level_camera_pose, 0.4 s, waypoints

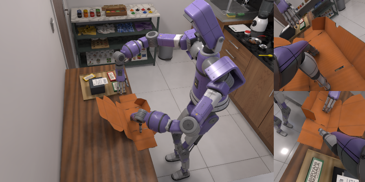R -89 1079 1280, -2 91 41, 7 41 -91, 29, tips 56 104 74, 27 143 98, 4 154 102, -18 144 97. L 33 1170 936, 0 100 -5, 32 -5 -94, 96, tips 15 12 123, 21 -105 125, 4 -106 125, -13 -107 122. Base. Camera 2030, 2 67 74, 100 -2 0
R478770570498591541507541409029t500500500i500500500m500500500r500500500 L508793484500600495532495406096t500500500i500500500m500500500r500500500 B500500500

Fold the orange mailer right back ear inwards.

R462777567499591542503542409029i500502496m499500499 L509794484502600493532492406096t501500500i500498499m500501501 B500500501
